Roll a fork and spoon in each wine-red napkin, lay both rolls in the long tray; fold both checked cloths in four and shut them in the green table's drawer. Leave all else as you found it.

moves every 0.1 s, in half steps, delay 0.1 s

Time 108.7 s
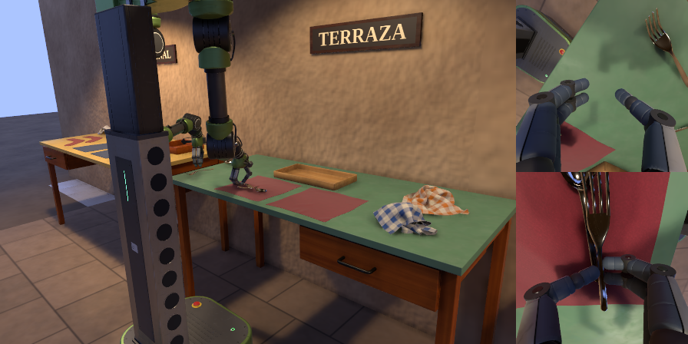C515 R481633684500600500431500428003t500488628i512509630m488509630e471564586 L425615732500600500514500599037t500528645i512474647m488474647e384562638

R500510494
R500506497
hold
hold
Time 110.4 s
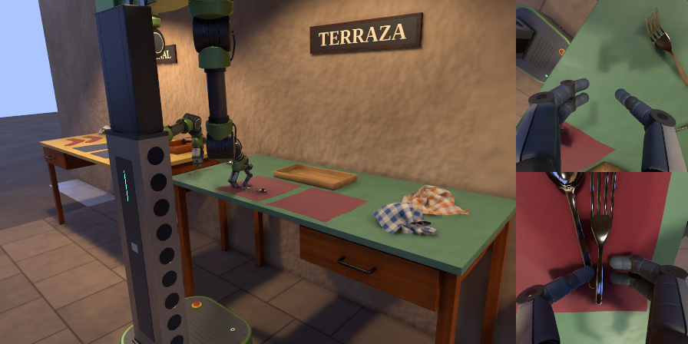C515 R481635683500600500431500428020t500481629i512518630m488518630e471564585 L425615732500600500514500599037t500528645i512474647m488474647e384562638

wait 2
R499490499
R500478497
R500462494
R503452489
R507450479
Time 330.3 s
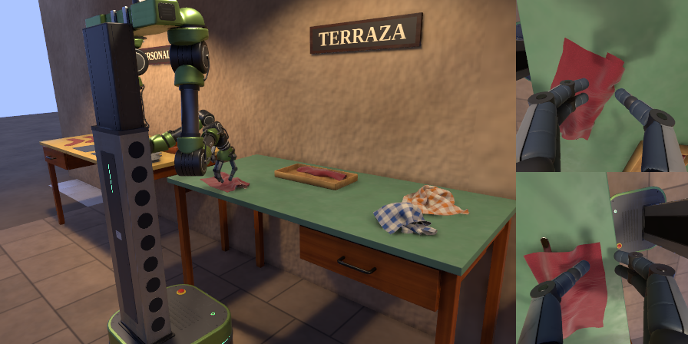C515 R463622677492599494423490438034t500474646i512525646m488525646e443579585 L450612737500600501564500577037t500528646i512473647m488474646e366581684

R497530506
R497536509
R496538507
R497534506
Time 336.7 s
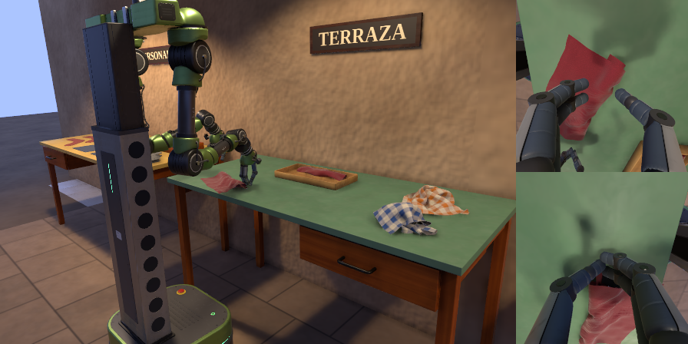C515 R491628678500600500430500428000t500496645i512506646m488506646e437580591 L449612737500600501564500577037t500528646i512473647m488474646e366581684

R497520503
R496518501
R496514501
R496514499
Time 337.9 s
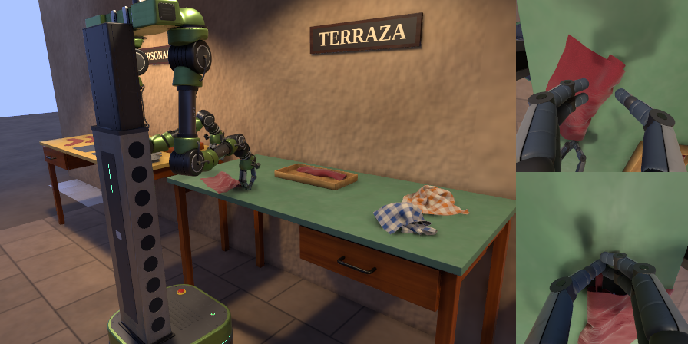C515 R490634681500600500430500428000t500496645i512506646m488506646e438580591 L450612737500600501564500577037t500528646i512473647m488474646e366581684

R486498517
R486498517
R486498517
R489498517
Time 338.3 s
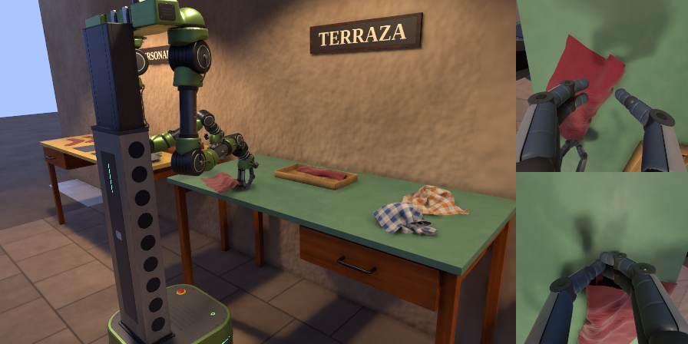C515 R488634683500600500430500428000t500496645i512506646m488506646e439580592 L450612737500600501564500577037t500528646i512473647m488474646e366581684

R487498516
R490498513
R492500509t500503499i500498499m500498499
Rt500502499
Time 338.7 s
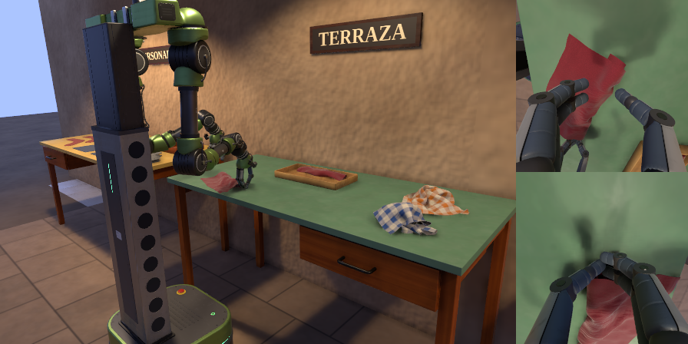C515 R486633686500600500430500428000t500496645i512506646m488506646e440580594 L450612737500600501564500577037t500528646i512473647m488474646e366581684

Ri500499499
Rt500503499
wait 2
R497498500
R497498503
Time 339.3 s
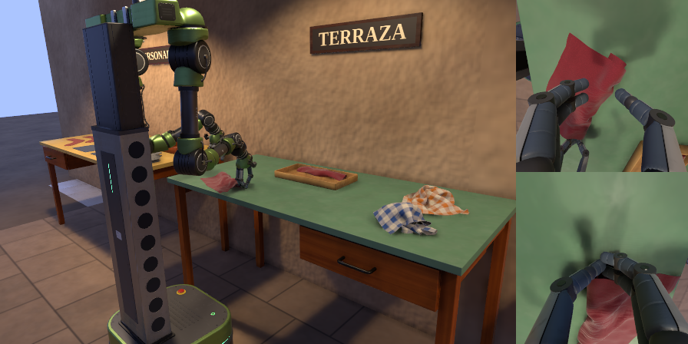C515 R486634687500600500430500428000t500497645i512506646m488506646e440580594 L449612737500600501564500577037t500528646i512473647m488474646e366581684

R493498507
R492500511
R490500513
R490498513
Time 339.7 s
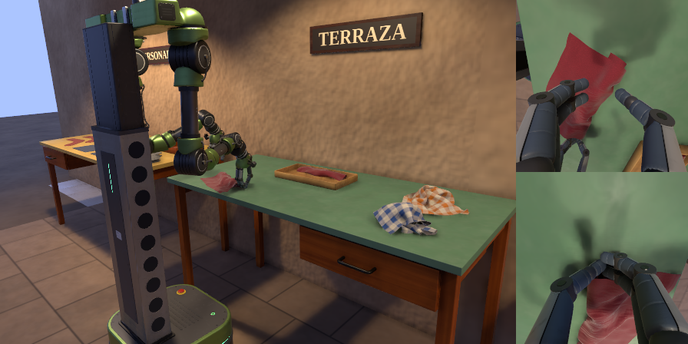C515 R485633687500600500430500428000t500497645i512506646m488506646e441581595 L449612737500600501564500577037t500528646i512473647m488474646e366581684

R490498513
R489498511
R490500510
R493500507
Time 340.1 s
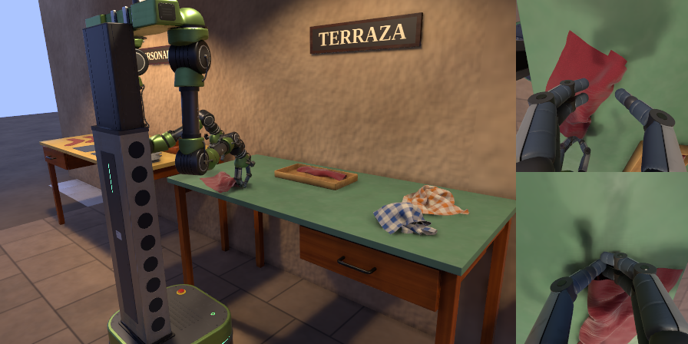C515 R484633690500600500430500428000t500497645i512506646m488506646e442581596 L450612737500600501564500577037t500528646i512473647m488474646e366581684

R496500504
hold
R500496497
R503494491
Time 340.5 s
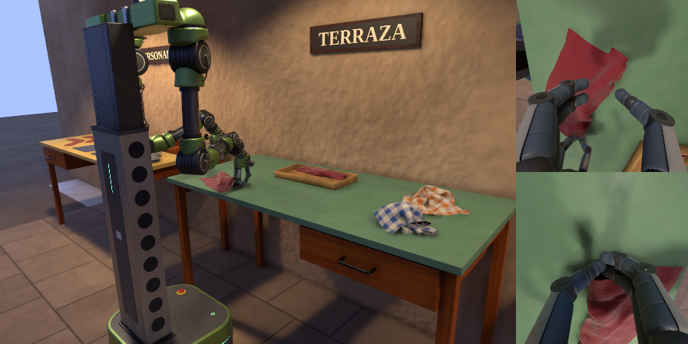C515 R483633691500600500430500428000t500497645i512506646m488506646e442581597 L449612737500600501564500577037t500528646i512473647m488474646e366581684

R507490487
R510484484500502500500
R510474484500504500500t500503499
R508466486500506500500t500504498i500498499
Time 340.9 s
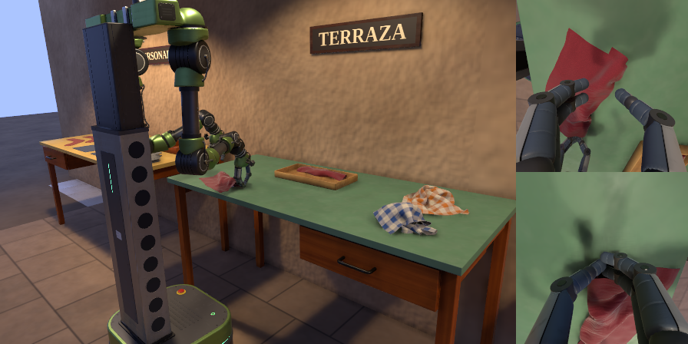C515 R484632690500600500430500429000t500497645i512506646m488506646e442581596 L449612737500600501564500577037t500528646i512473647m488474646e366581684

R507460487500508500500i500497499m500497499
R507458490500508500500t500505498
R506462491500508500500t500505498i500496499m500496499
R504470493500506500500t500504498
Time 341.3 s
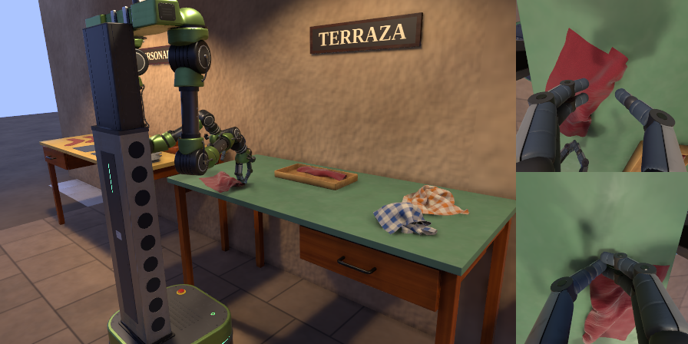C515 R486627688500600500427500431000t500498645i512506646m488506646e441581596 L449612737500600501564500577037t500528646i512473647m488474646e366581684

R503480494t500500499i500498499m500498499
Ri500499500
hold
hold
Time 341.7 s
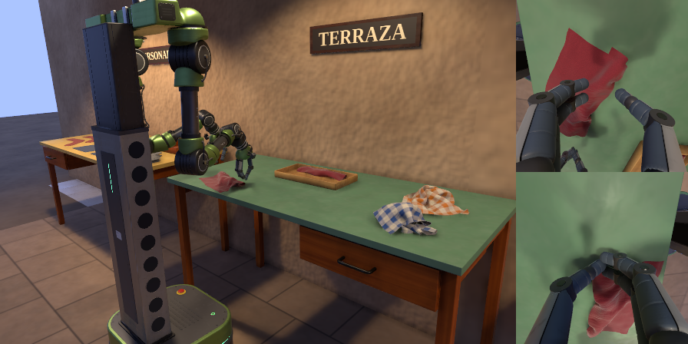C515 R486623687500600501426500433000t500496645i512506646m488505646e441581596 L449612737500600501564500577037t500528646i512473647m488474646e366581684

hold
R494498503500502500500t500498500i500502500m500502500 L500500500t500508500i500492500m500492500
R492498509t500485502i500514501m500514501 L500502503t500512500i500488500m500488500
R485496516500504500500t500475502i500524501m500525501 L501504504500502500500
R480494523500504500500t500472501i500528500m500529501 L501508507
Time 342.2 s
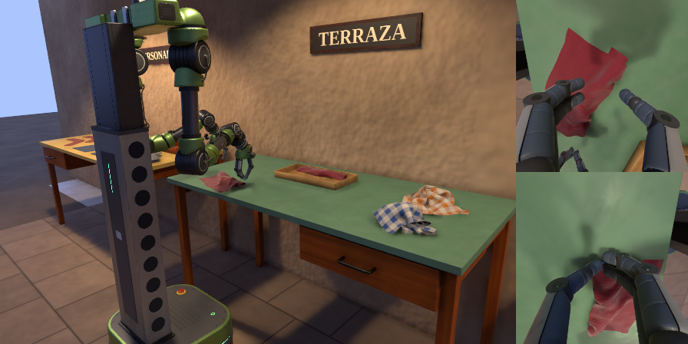C515 R486622688500600500425500434007t500488646i512513647m488512647e442581596 L450612738500600501564500577053t500536646i512465647m488466647e366581684

R475490529500506500500t500477499i500521499 L503510508500504500500
R473490533500508500500i500512499m500512499 L502512510500504500500
R471490536500508500500 L502512510500504500500
R471490536500508500500 L502512510500504500500
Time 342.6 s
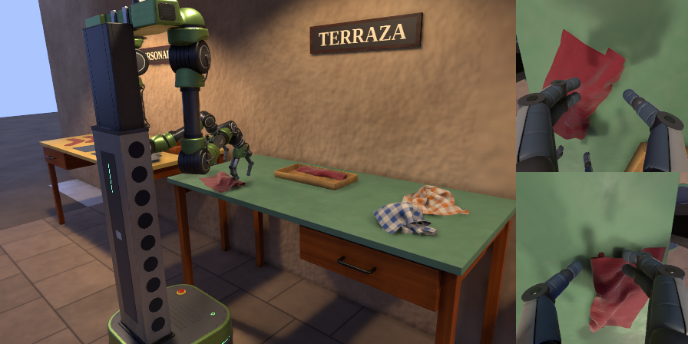C515 R482621692500600500423500436058t500462645i512537647m488537647e443581599 L450614739500600500565500576060t500539646i512462647m488462646e367581684

R471490536500508500500m500501500 L503512511500504500500
R469492534500508500500 L502514510500506500500
R471496536500508500500 L503514508
R469500534500508500500 L503514508501506499500
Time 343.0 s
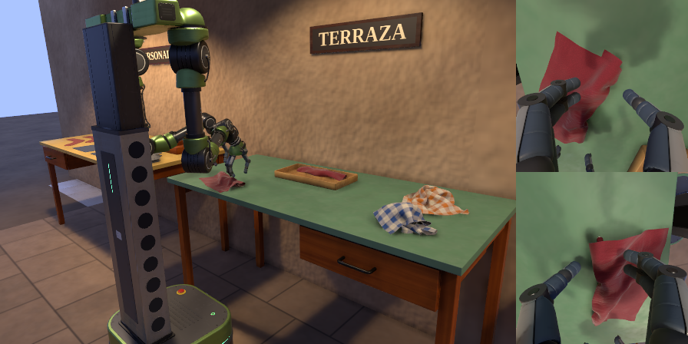C515 R477620698500600500420500440061t500460645i512538646m488538647e445581604 L451616741499600500567500574060t500539646i512462647m488462646e367581685

R471504536500508500500 L503514508501506499500
R471504536500508500500 L500514508500506500500
R471506536500508500500 L500514508500506500500
R472504534501508499500 L501514507500506500500
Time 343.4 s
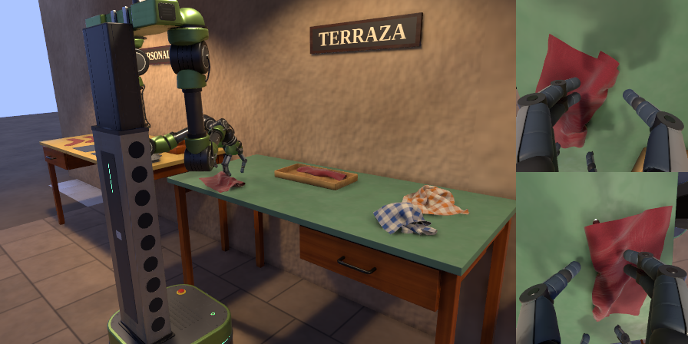C515 R473621704500600500417500444061t500460645i512538646m488539647e446581610 L451619743500600500570500572060t500539646i512462647m488462646e367581685

R472506534501508499500 L501514507
R475504531500508500500 L503512506500504500500
R479504524501506501500 L503508506500504500500
R485502519 L501506504
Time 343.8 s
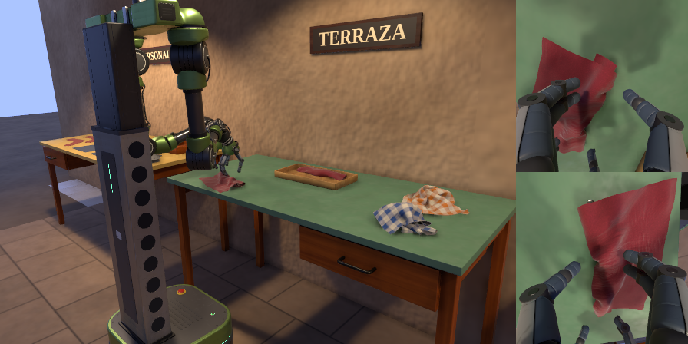C515 R469622710500600500415500448061t500460645i512538646m488539647e446581615 L452621744500600500571500570060t500539646i512462647m488462646e368581685

hold
R494500503500502500500
hold
hold
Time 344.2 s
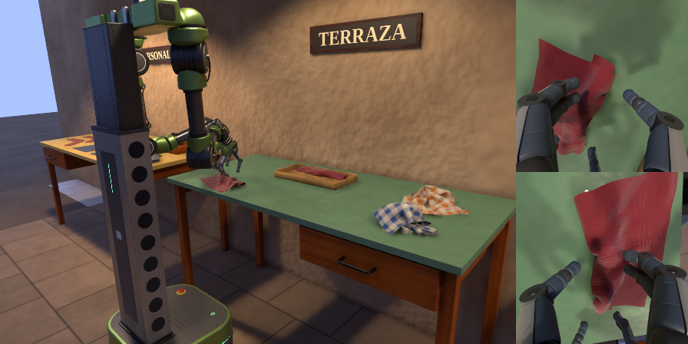C515 R467622712500600500414500449061t500460645i512538646m488539647e446581617 L452622745499600500572500569060t500539646i512462647m488462646e368581686

hold
R499504499 L497504497
R496510496 L497510497
R493522493 L496520496
R490530490500502500500 L496528496
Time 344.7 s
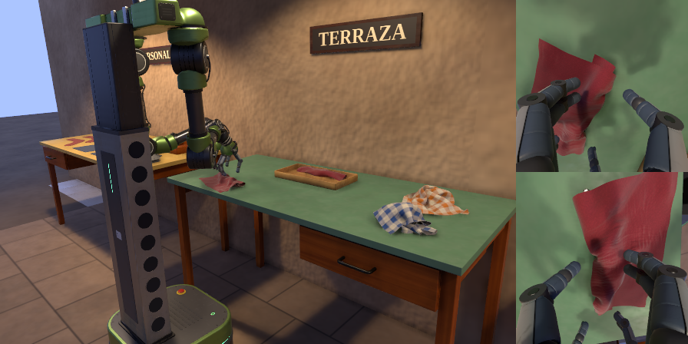C515 R467623712500600500414500449061t500460645i512538646m488539647e446581618 L452623745499600500572500569060t500539646i512462647m488462646e368581685

R490534490 L494532494
R490534490 L494534494
R494530492 L496530496
R497526494 L497526497
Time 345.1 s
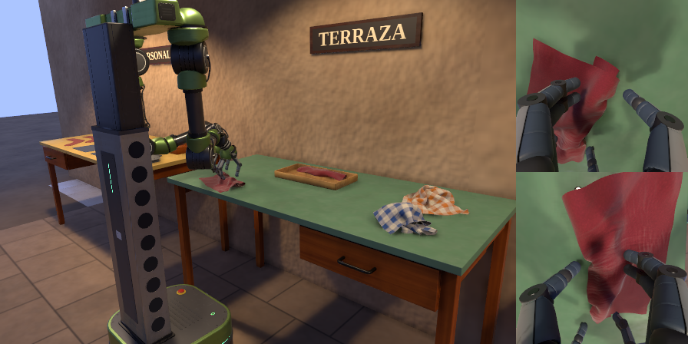C515 R465628710500600500413500450061t500460645i512538646m488539647e446581616 L451628744499600500572500569060t500539646i512462647m488462646e367581685

R499522496 L499522499
R499520499 L499520499
R499516499 L499516499
R499512499 L499512499
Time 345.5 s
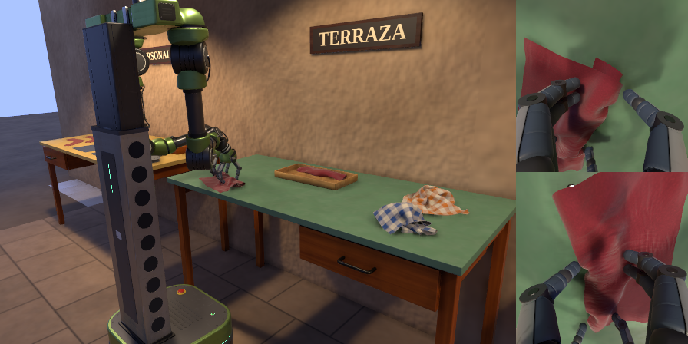C515 R465632710500600500413500450061t500460645i512538646m488539647e446581615 L451632744499600500572500569060t500539646i512462647m488462646e366581684

R499506499
L500502497
hold
hold
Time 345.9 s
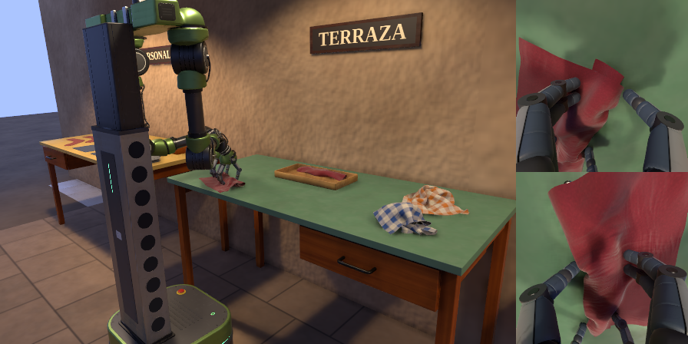C515 R465634710500600500413500450060t500460645i512538646m488538646e446581615 L451633744499600500572500569060t500539646i512462647m488462646e366581684

hold
Rt500504500i500496500m500496500 Lt500496500i500504500m500504500
Rt500505500i500495500m500495500 Lt500495500i500505500m500505500
Rt500505500m500495500 Lt500495500i500505500m500505500
Rt500505500i500495500m500495500 Lt500495500i500505500m500505500
Rt500505500i500495500m500495500 Lt500495500i500505500m500505500
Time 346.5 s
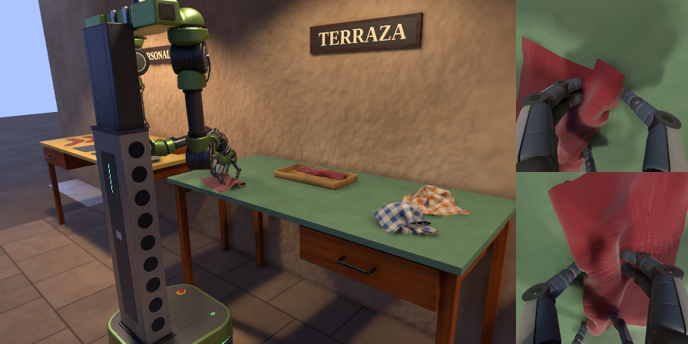C515 R465634710500600500413500450053t500465645i512534646m488535646e446581615 L451634744499600500572500569052t500535646i512466647m488466646e366581684

Rt500505500i500495500m500495500 Lt500495500i500505500m500505500
Rt500505500i500495500m500495500 Lt500495500i500505500m500505500
Rt500505500i500495500m500495500 Lt500495500i500505500m500505500
Rt500505500i500495500m500495500 Lt500495500i500505500m500505500
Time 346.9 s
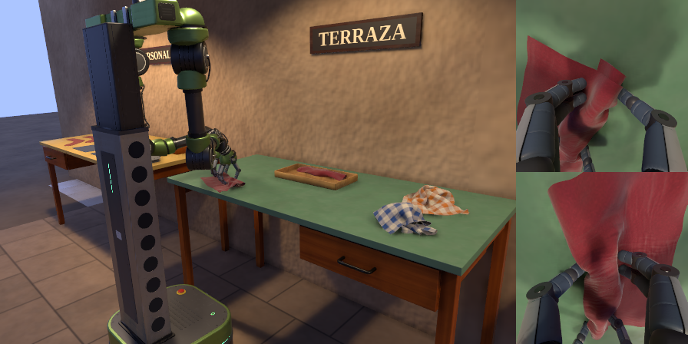C515 R465634710500600500413500450042t500470645i512529646m488530647e446581615 L451633744499600500572500569041t500529646i512471647m488471647e366581684

Rt500505500i500495500m500495500 Lt500495500i500505500m500505500
Rt500505500i500495500m500495500 Lt500495500i500505500m500505500
Rt500505500i500495500m500495500 Lt500495500i500505500m500505500
Rt500505500i500495500m500495500 Lt500495500i500505500m500505500
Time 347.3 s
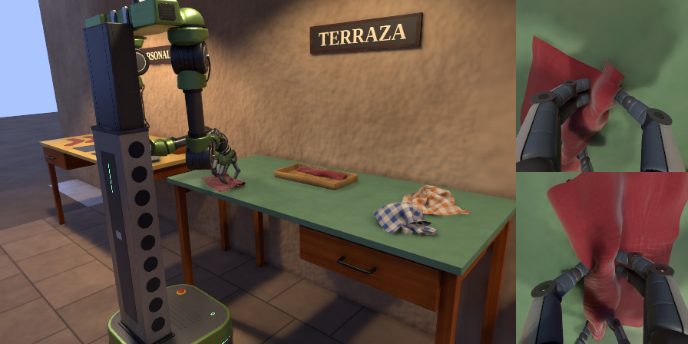C515 R465634710500600500413500450031t500476645i512524646m488525647e446581615 L451633744499600500572500569030t500523646i512477647m488477647e366581684

Rt500505500i500495500m500495500 Lt500495500i500505500m500505500
Rt500505500i500495500m500495500 Lt500494500i500505500m500505500
Rt500505500i500495500m500495500 Lt500494500i500505500m500505500
Rt500505500i500495500m500495500 Lt500494500i500505500m500506500
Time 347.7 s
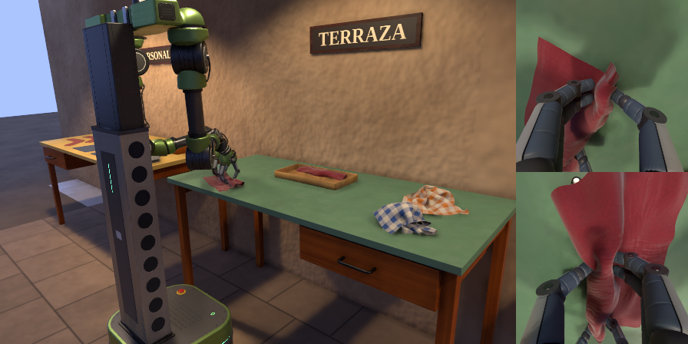C515 R465634710500600500413500450021t500481646i512518647m488520647e446581615 L451633744499600500572500569018t500517646i512482647m488482647e366581684

Rt500506500i500495500m500495500 Lt500494500i500505500m500506500
Rt500506500i500494500m500495500 Lt500494500i500506500m500506500
Rt500507499m500494499 Lt500493499i500506499m500507499
Rt500503499i500493499m500494500 Lt500493499i500506499m500508499
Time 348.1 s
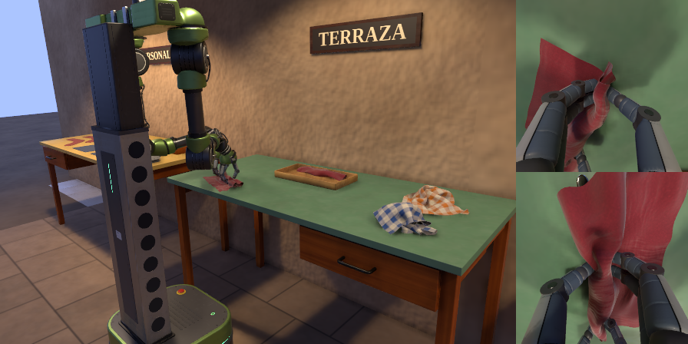C515 R465633710500600500413500450014t500484647i512516647m488515647e446581615 L451633744500600500572500569009t500512646i512487647m488485648e366581684

Ri500497499m500494500 Lt500498499i500507499m500508499
Rm500494500 Lm500503499
Rm500493499 Li500508499
Rm500492499 Li500508499
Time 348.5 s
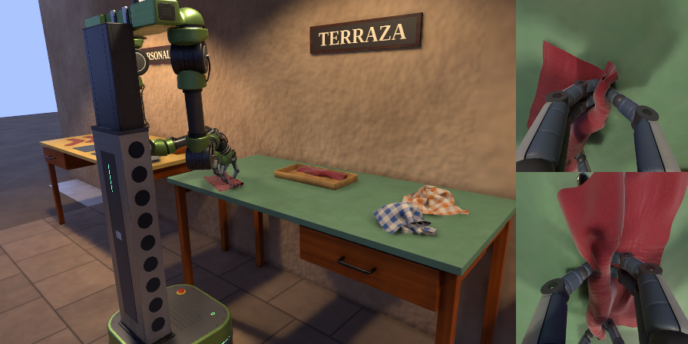C515 R465633710500600500413500450012t500484647i512515648m488512648e446581615 L451633744500600500572500569006t500512647i512490648m488488648e366581684

Rt500506498i500495498m500495498 Lt500494498i500505498m500505498
Rt500513495i500490496m500491496 Lt500487494i500509495m500510496
Rt500519491i500485494m500487493 Lt500481491i500513493m500515494
Rt500518491i500485494m500487494 Lt500480490i500515492m500516493
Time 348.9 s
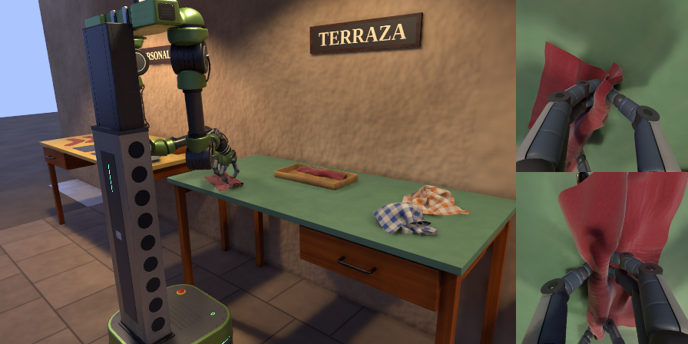C515 R465633710500600500413500450006t500487646i512513647m488507647e446581615 L451633744499600500572500569004t500511646i512491648m488489647e366581684

Rt500510496i500491497m500492497 Lt500482491m500514494
Rt500505498i500496498m500496498
Li500514494
hold
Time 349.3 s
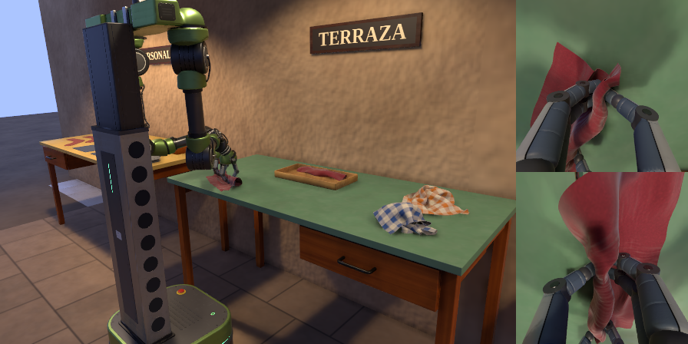C515 R465634710500600500413500450001t500490644i512510646m488506646e446581615 L451633744499600500572500569000t500508645i512492646m488491647e366581684

hold
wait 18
R499498499 L499498499
R499494499 L499496499
R499490499 L499492499
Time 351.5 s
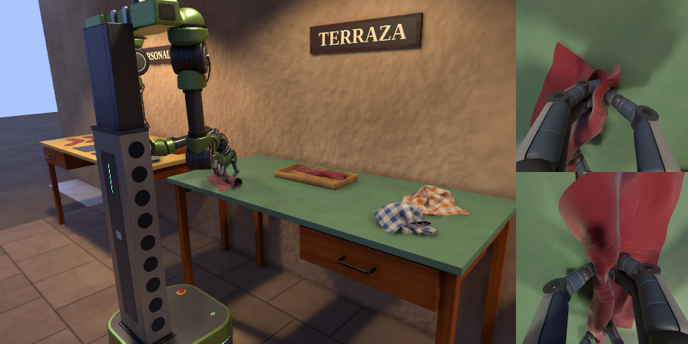C515 R465634710500600500413500450001t500490644i512510646m488507646e446581615 L451633744499600500572500569000t500508645i512492646m488491647e366581684

R499486499 L497488500
R499484499 L497484500
R500482497 L497482500
R501478499i500496499 L497478497
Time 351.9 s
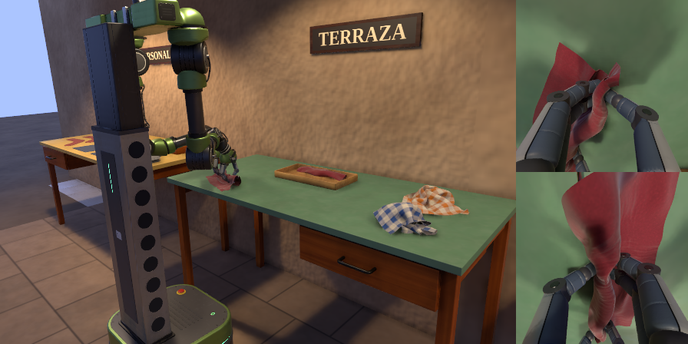C515 R465632710500600500413500450001t500490644i512510645m488507646e446581615 L451632744500600500572500569000t500508645i512492647m488491647e366581684

R501476499t500506498i500495499m500494498 L497476497
R501472499t500508497i500494498m500493497 L494474497
R503472497t500509496i500492497m500491496 L493472499
R503470497500498500500t500511495i500491496m500490496 L493472499
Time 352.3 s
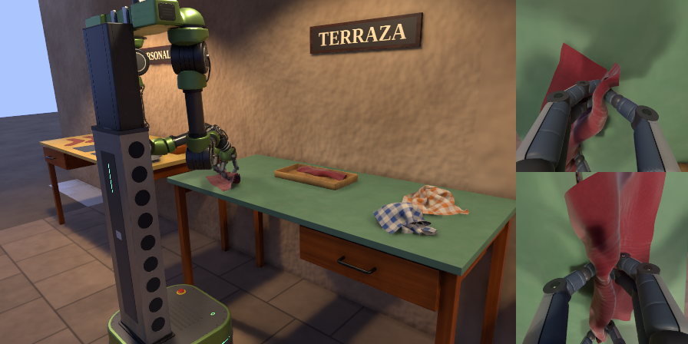C515 R465629710500600500413500450000t500491644i512510646m488507646e446581615 L450628744500600500572500569000t500508645i512492647m488491647e366581684

R503472497t500512494i500490496m500489495 L494472497
R503478497t500514493i500489495m500488494 L496478499
R501484499 L496482499
hold
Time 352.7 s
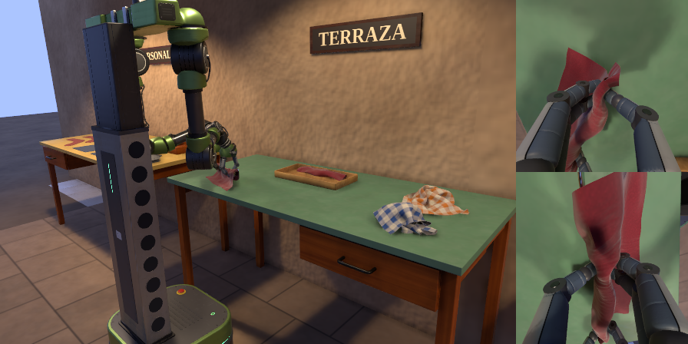C515 R466624710500600500414500449000t500491644i512509646m488507646e446581616 L449624744500600500572500569000t500508645i512492647m488491647e366581684

L499494499
hold
hold
hold
hold
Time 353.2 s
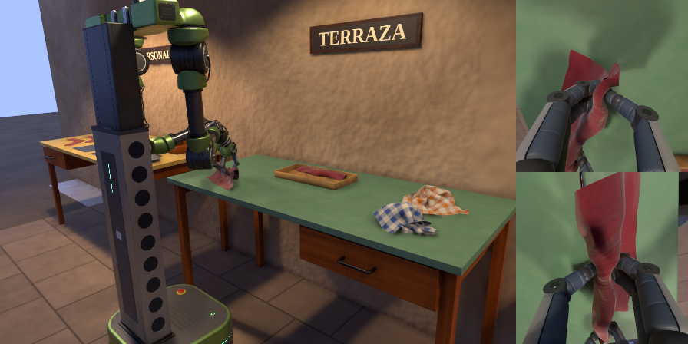C515 R466623710500600500414500449000t500491644i512509646m488507646e446581616 L449623744499600500572500569000t500508645i512492647m488491647e366581684

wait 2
R500496497
R501494499500498500500 L499496499
R501490499500496500500 L497492497
R504486501500494500500 L497486497501498499500
R506480503501492499500 L496480496500496500500
R509472506501490499500 L494474494500492500500
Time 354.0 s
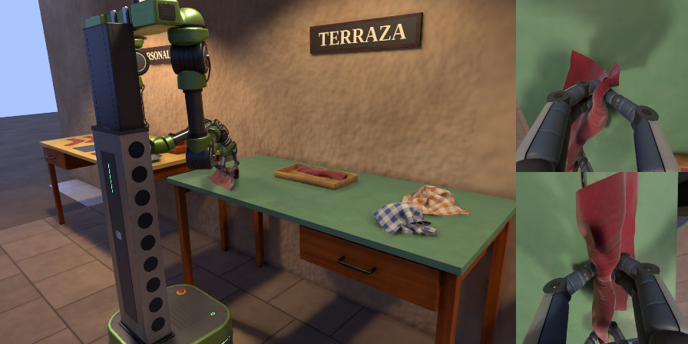C515 R466622710500600500415500448000t500491644i512509646m488507646e446581616 L449622744500600500572500569000t500508645i512492647m488491647e366581684

R510468507501488499500 L493468493500492500500
R513464507500486500500 L493464493500490500500
R513464507500486500500 L493464493500492500500
R513462510500486500500 L494464494500490500500
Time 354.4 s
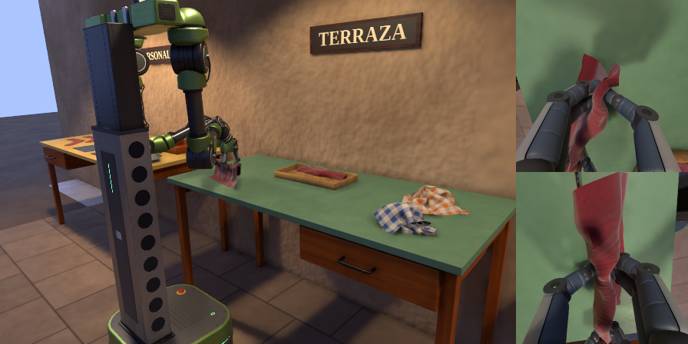C515 R468618711500600500418500443000t500491644i512509646m488507646e446581617 L448618743500600500569500572000t500508645i512492647m488491647e366581684

R513462510500486500500 L494464494500490500500
R513462510500486500500 L493462493500490500500
R513462507500486500500 L493462493500492500500
R513464507500486500500 L493464493500492500500
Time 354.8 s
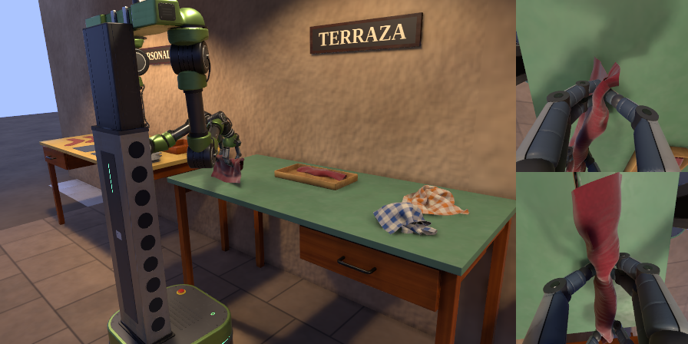C515 R470612713500600500423500436000t500491644i512509646m488507646e447581619 L447612742500600500565500576000t500508645i512492647m488491647e366581684

R513464507500486500500 L493464493500492500500
R510466507500486500500 L493468493500492500500
R509470506500488500500 L494472494500492500500
R506478503 L496478496
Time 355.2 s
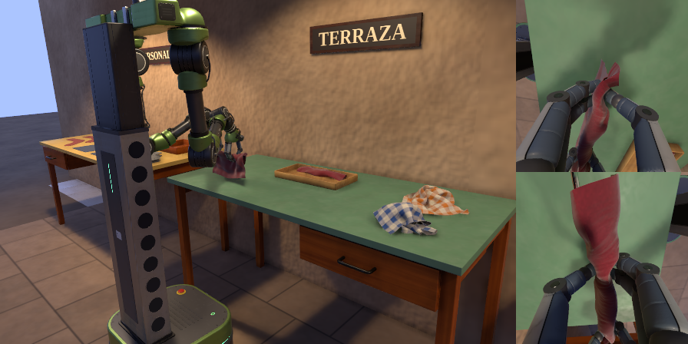C515 R472606714500600500428500430000t500491644i512509646m488507646e448580622 L446606741500600500561500579000t500508645i512492647m488491646e367581685

R506484503500494500500 L497484497
R503490500 L497490497
hold
hold
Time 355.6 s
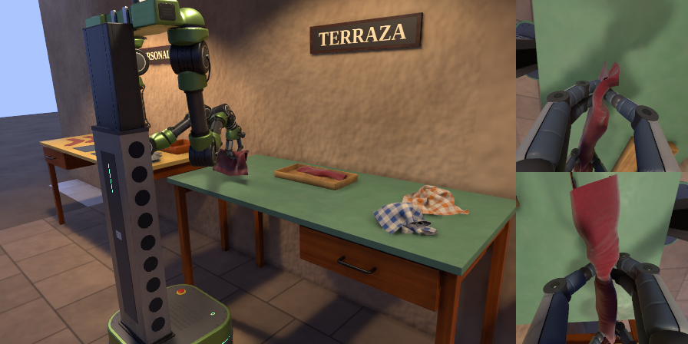C515 R473604715500600500431500427000t500491644i512509646m488507646e448580623 L446604741500600500560500580000t500508645i512492647m488491646e367581685

hold
hold
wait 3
B500499500
B501498500
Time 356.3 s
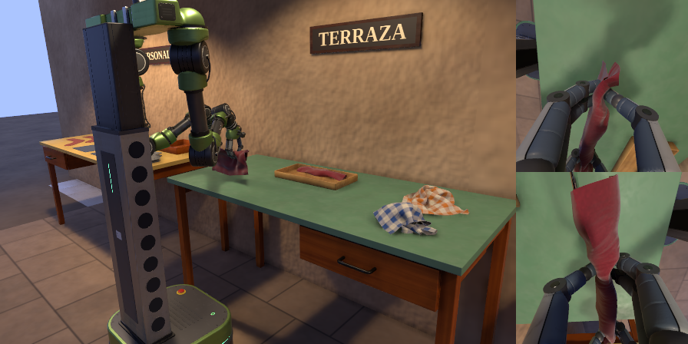C515 R473604715500600500432500427000t500491644i512509646m488507646e448580623 L445603741500600500560500580000t500508645i512492647m488491646e367581685

B502496500
B502495500
B503493500
B503492500
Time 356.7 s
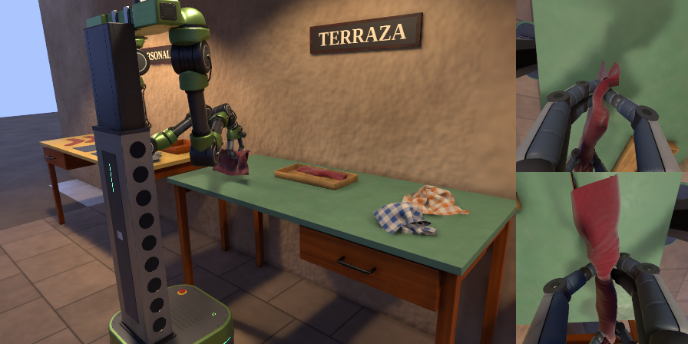C515 R475604714500600500432500427000t500491644i512509646m488507646e450580623 L447603740500600500560500580000t500508645i512492647m488491646e369581684

B504491500
B503491500
B504491500
B504490500
